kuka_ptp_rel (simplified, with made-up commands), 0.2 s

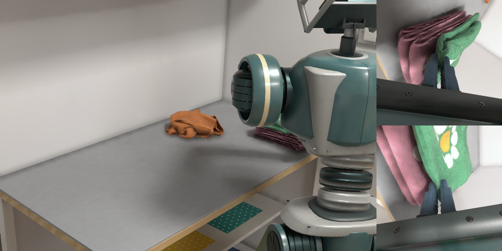R joints 67 58 -89 97 -97 20 -97, 565 -190 872, 58 57 -59, 45 38 81, 7. L joints 84 -14 -116 83 36 -93 48, 489 -96 870, 81 18 -56, 46 38 80, 7. Torso joints 379. Base. Camera -1138 597 1545, 91 -16 -37, -16 -99 4

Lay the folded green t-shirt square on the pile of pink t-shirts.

R: PTP_REL {A1 -0.37, A2 1.56, A3 -0.37, A4 1.50, A5 -0.97, A6 0.08, A7 0.84}
R: GRIP(4.1)
L: PTP_REL {A1 -0.85, A2 -0.87, A3 0.74, A4 -0.09, A5 0.44, A6 -0.64, A7 0.17}
L: GRIP(4.1)
SET_torso({t1 1.2})
